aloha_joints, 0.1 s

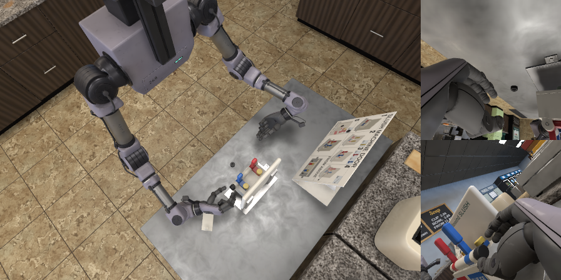R joints 10 12 57 124 -68 -42, 481 -115 963, 0 100 0, 96 0 28, 34, tips 15 21 124, 23 70 125, 5 70 125, -11 41 61, -27 38 55. L joints 15 17 76 73 -112 114, 420 195 960, 0 -100 0, 50 0 86, 30, tips 15 -24 125, 22 -69 125, 5 -69 125, -11 -40 66, -27 -37 60. Torso joints 620. Base. Camera 640 -277 2010, -34 25 -91, 71 70 -7
[0.257, 0.299, 1.329, 1.275, -1.953, 1.986, 0.31, 0.015, -0.024, 0.125, 0.022, -0.069, 0.125, 0.005, -0.069, 0.125, -0.011, -0.040, 0.066, -0.027, -0.037, 0.060, 0.183, 0.208, 0.993, 2.160, -1.182, -0.725, 0.35, 0.015, 0.021, 0.124, 0.023, 0.070, 0.125, 0.005, 0.070, 0.125, -0.011, 0.041, 0.061, -0.027, 0.038, 0.055, 0.620, 0.000, 0.000, 0.000]

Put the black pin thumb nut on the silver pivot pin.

[0.257, 0.300, 1.329, 1.276, -1.953, 1.986, 0.31, 0.015, -0.024, 0.125, 0.023, -0.069, 0.125, 0.005, -0.069, 0.125, -0.011, -0.040, 0.065, -0.027, -0.037, 0.060, 0.194, 0.229, 0.968, 2.177, -1.202, -0.729, 0.36, 0.015, 0.022, 0.124, 0.023, 0.071, 0.125, 0.005, 0.070, 0.125, -0.011, 0.040, 0.066, -0.027, 0.038, 0.059, 0.620, 0.000, 0.000, 0.000]
